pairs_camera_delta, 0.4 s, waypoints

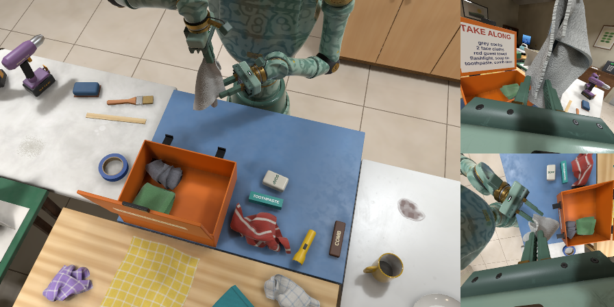R -58 -278 1172, 19 50 85, -25 86 -45, 4. L -32 -202 1303, -89 42 -19, -46 -77 43, 27. Base. Camera 1368, -2 -48 -88

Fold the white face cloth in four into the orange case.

R: position x=+0 y=+0 z=+0 rotation rx=+0.0 ry=+0.1 rz=+0.1 grip=-2 | L: position x=+0 y=+0 z=+0 grip=-27
